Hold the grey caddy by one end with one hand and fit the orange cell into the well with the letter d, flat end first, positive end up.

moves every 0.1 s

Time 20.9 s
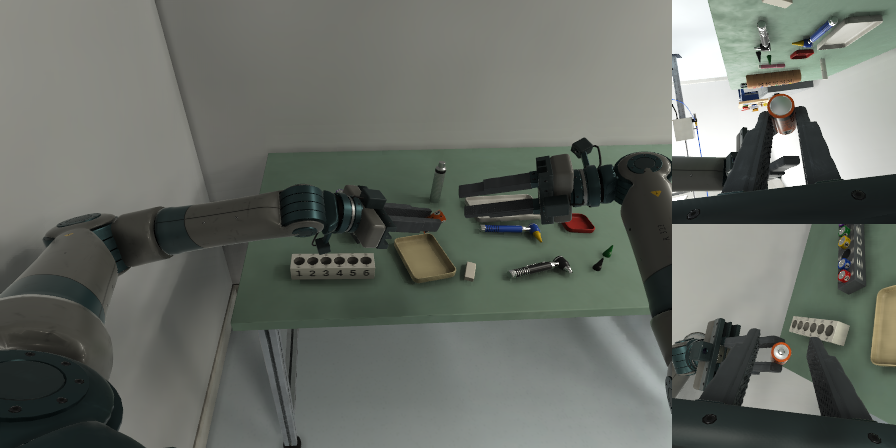C539 R561600387412537531543589515044e601591285 L548606382590531530469499595024e404595349

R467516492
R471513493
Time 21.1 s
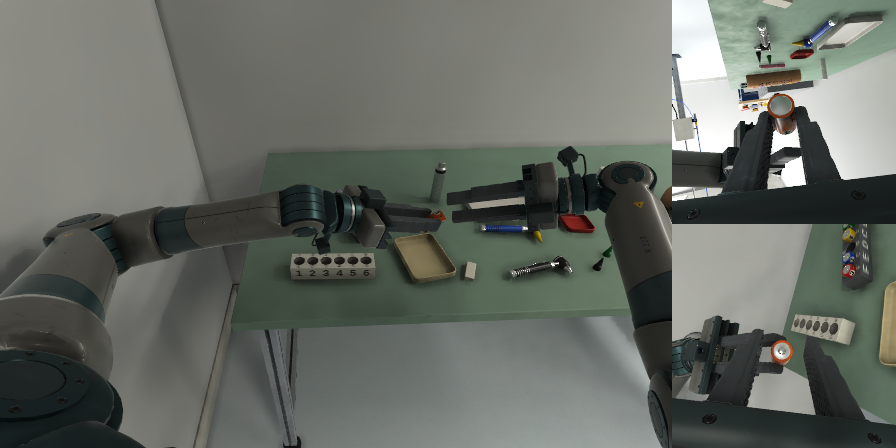C539 R555603386412536531542590515044e598597284 L548606382590531530469499595024e404595349

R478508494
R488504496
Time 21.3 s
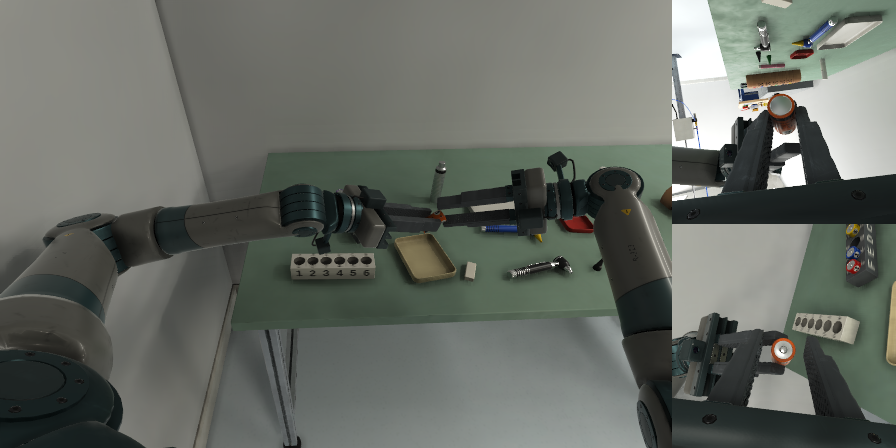C539 R552605385412536531542590515044e597600283 L548606382590531530469499595024e404595349

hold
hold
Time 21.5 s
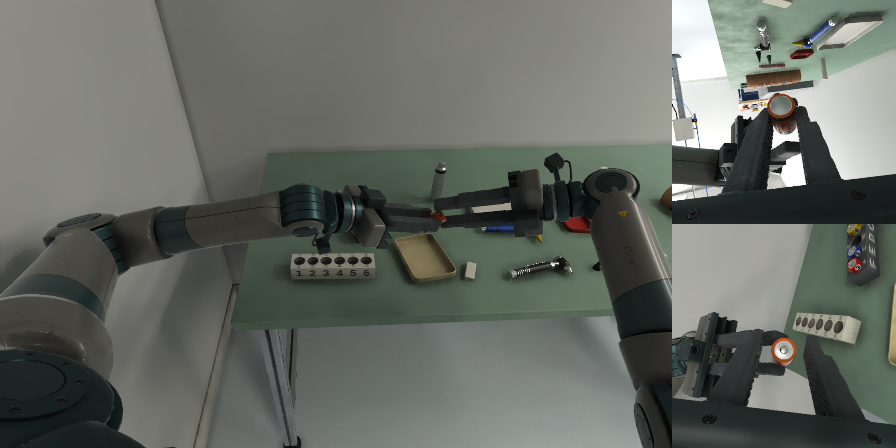C539 R551605385412536531541590515044e596601283 L548606382590531530469499595024e404595349

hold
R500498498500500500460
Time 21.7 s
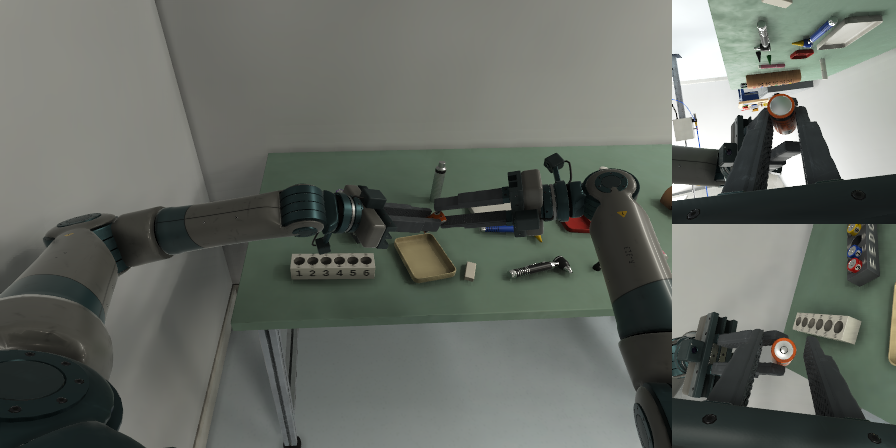C539 R551605385412536531541590515044e596601283 L548606382590531530469499595024e404595349

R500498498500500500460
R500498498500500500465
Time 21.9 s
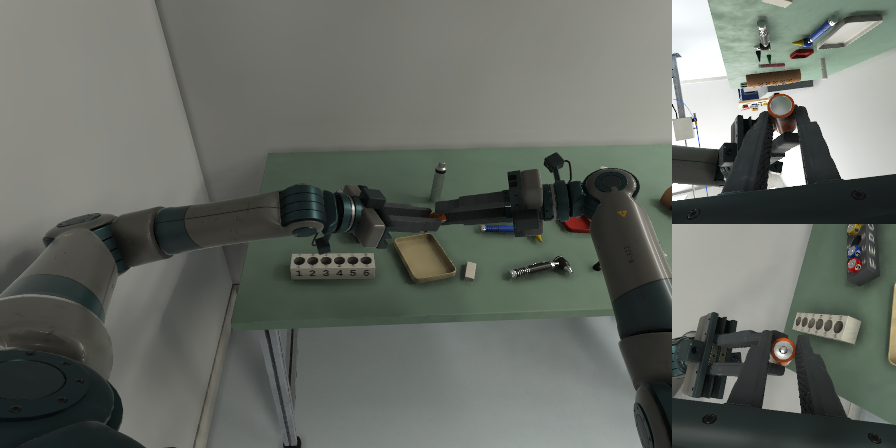C539 R551605385412536531542590514025e596601283 L548606382590531530469499595024e404595349

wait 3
L500499498500500500535
hold
